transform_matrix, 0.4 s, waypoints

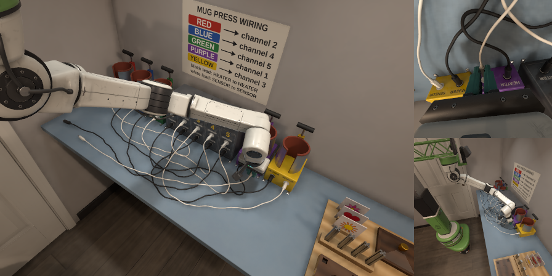R 812 -326 48, 34 0 -94, 0 100 0, 11. Base. Camera 228 -443 736, 63 36 -69, 55 -83 8
matrix: -0.940 0.003 0.342 0.812 0.003 1.000 0.000 -0.326 -0.342 0.001 -0.940 0.048; gripper: 0.011
base: 0.000 0.000 0.000

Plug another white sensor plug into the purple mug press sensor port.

matrix: -0.940 0.003 0.342 0.828 0.003 1.000 -0.001 -0.327 -0.342 0.000 -0.940 0.048; gripper: 0.000
